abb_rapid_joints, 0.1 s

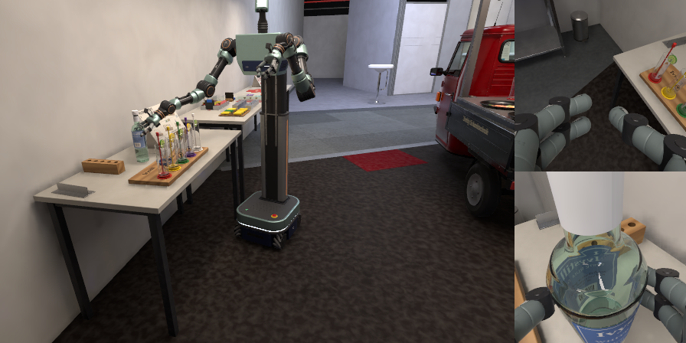R joints 31 17 50 0 -23 107, 753 -455 976, 82 -26 -51, -30 -95 0, 63, tips 0 -41 146, 12 38 147, -12 39 147. L joints 31 23 126 33 -102 98, 585 258 1297, 75 -18 -64, -23 -97 0, 16, tips 0 17 145, 12 -16 147, -12 -16 147. Torso joints 867. Base. Camera 1959 962 1430, -81 -44 -38, -47 88 -2
T_ROB_R: MoveAbsJ [31.2,16.6,49.8,-0.2,-23.5,106.9], vmax, fine, tool0;
T_ROB_R: g_MoveTo 62.8;
T_ROB_R: Set_thumb [0.0,-41.3,145.5];
T_ROB_R: Set_index [11.5,38.3,146.7];
T_ROB_R: Set_middle [-11.5,38.8,146.6];
T_ROB_L: MoveAbsJ [31.2,23.4,126.1,33.0,-102.4,97.8], vmax, fine, tool0;
T_ROB_L: g_MoveTo 15.7;
T_ROB_L: Set_thumb [0.0,16.8,145.4];
T_ROB_L: Set_index [11.5,-16.0,146.5];
T_ROB_L: Set_middle [-11.5,-16.0,146.6];
Set_torso [867.0];
Set_base [0.0,0.0,0.0];

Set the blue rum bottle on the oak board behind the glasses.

T_ROB_R: MoveAbsJ [27.9,18.0,61.8,5.8,-31.2,101.7], vmax, fine, tool0;
T_ROB_R: g_MoveTo 47.9;
T_ROB_R: Set_thumb [0.0,-10.5,137.8];
T_ROB_R: Set_index [11.5,11.7,140.8];
T_ROB_R: Set_middle [-11.5,11.1,140.6];
T_ROB_L: MoveAbsJ [31.0,24.0,126.6,33.6,-102.2,98.4], vmax, fine, tool0;
T_ROB_L: Set_thumb [0.0,16.3,145.4];
T_ROB_L: Set_index [11.5,-15.5,146.5];
T_ROB_L: Set_middle [-11.5,-15.3,146.6];
Set_base [0.2,0.0,0.0];
